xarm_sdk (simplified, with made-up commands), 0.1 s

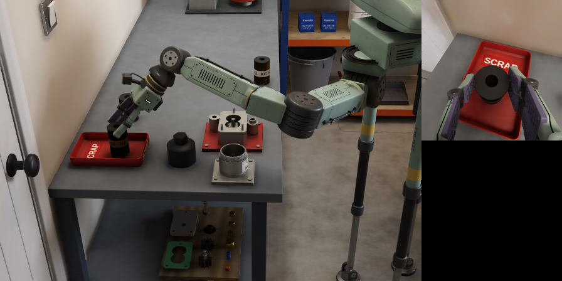R 943 -64 92, 70 -6 -71, -9 -100 0, 52. Base. Camera 1103 1391 916, -24 -82 -52, -95 30 -4
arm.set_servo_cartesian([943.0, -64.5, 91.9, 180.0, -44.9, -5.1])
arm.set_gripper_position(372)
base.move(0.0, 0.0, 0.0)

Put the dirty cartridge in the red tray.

arm.set_servo_cartesian([943.0, -64.5, 87.7, 179.9, -44.9, -5.0])
arm.set_gripper_position(332)
base.move(-0.2, 0.0, 0.0)
